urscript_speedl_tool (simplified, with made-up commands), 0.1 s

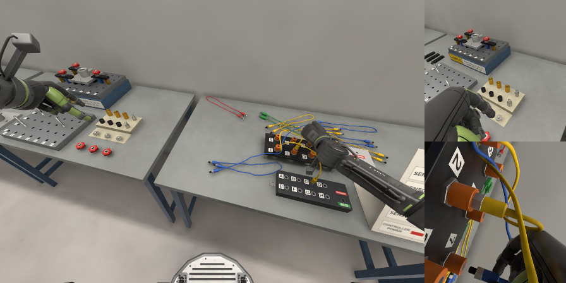R 454 504 496, 73 42 54, -59 0 80, 1, tips 17 34 106, 18 56 108, 7 45 62, -10 43 56, -22 42 50. L -362 281 370, 36 88 30, 64 0 -77, 48, tips 15 -4 124, 15 -90 125, 7 -44 75, -10 -40 66, -21 -39 59. Base. Head 0 48. Camera 618, 0 75 67, 100 0 0

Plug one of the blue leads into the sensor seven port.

right: speedl(in_tool([0.004, -0.003, 0.002, 0.00, 0.00, 0.00]), a=5)
right: rq_move(255)
right: set_thumb([0.000, 0.000, 0.000])
right: set_index([0.000, 0.000, 0.000])
right: set_middle([0.000, 0.000, 0.000])
right: set_ring([0.000, 0.000, 0.000])
right: set_little([0.000, 0.000, 0.000])
left: speedl(in_tool([-0.001, 0.003, -0.003, 0.00, 0.00, 0.00]), a=5)
left: rq_move(127)
left: set_thumb([0.000, 0.000, 0.000])
left: set_index([0.000, 0.000, 0.000])
left: set_middle([0.000, 0.000, 0.000])
left: set_ring([0.000, 0.000, 0.000])
left: set_little([0.000, 0.000, 0.000])
set_base([0.000, 0.000, 0.00])
set_head([0.00, 0.00])
